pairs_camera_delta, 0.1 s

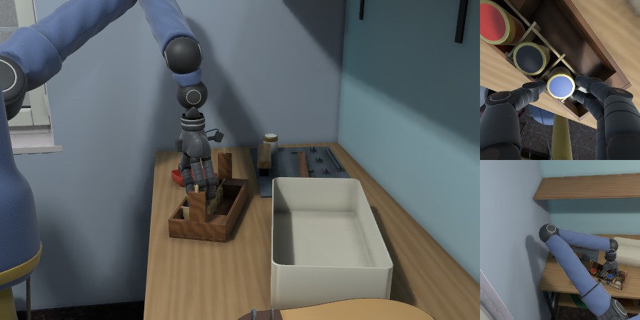R -116 86 1337, 1 94 33, 50 29 -82, 51, tips 0 -37 177, 15 37 178, -15 35 178. Base. Camera 616, -1 -94 -34

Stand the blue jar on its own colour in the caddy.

position x=-4 y=-20 z=+1 rotation rx=+0.0 ry=+0.9 rz=+0.4 grip=+20 thumb thumb_x=+0 thumb_y=-11 thumb_z=+0 index index_x=+0 index_y=+9 index_z=+0 middle middle_x=+0 middle_y=+11 middle_z=+0 | base forward=+0 left=+0 turn_left=+0.0
